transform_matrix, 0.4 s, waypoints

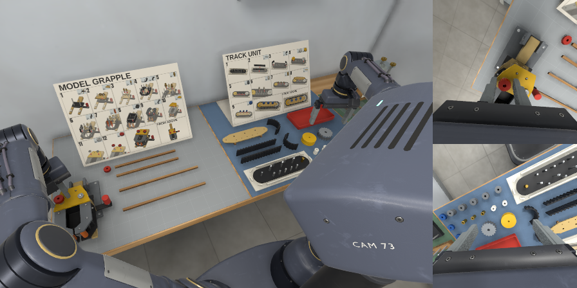R 410 -453 162, 0 0 -100, 34 94 0, 110. L 450 443 126, 0 0 -100, 41 -91 0, 32. Base. Camera -43 204 749, 61 -29 -73, -39 -92 4
right matrix: -0.939 0.343 0.002 0.410 0.343 0.939 0.003 -0.453 -0.001 0.003 -1.000 0.162; gripper: 0.110
left matrix: 0.911 0.411 -0.001 0.450 0.411 -0.911 0.002 0.443 0.000 -0.002 -1.000 0.126; gripper: 0.032
base: 0.000 0.000 0.000

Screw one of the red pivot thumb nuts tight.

right matrix: -0.939 0.343 0.002 0.410 0.343 0.939 0.004 -0.453 0.000 0.004 -1.000 0.162
left matrix: 0.826 0.564 -0.002 0.450 0.564 -0.826 0.002 0.444 0.000 -0.002 -1.000 0.127; gripper: 0.037
